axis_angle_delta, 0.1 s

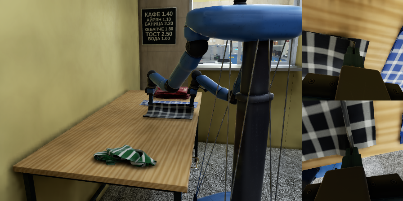R 511 -20 874, 15 7 -99, 81 -58 8, 3. L 701 235 873, 16 1 -99, 80 -58 13, 2. Base. Camera -1037 917 1359, 90 -36 -25, -37 -93 -2

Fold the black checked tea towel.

right position: 1.0 -0.8 -2.2; rotation: -0.52 0.85 0.00 3.8; gripper: 0.0
left position: 1.0 -0.6 -2.1; rotation: 0.00 1.00 0.00 2.0; gripper: 0.0
base: 0.0 0.0 0.0
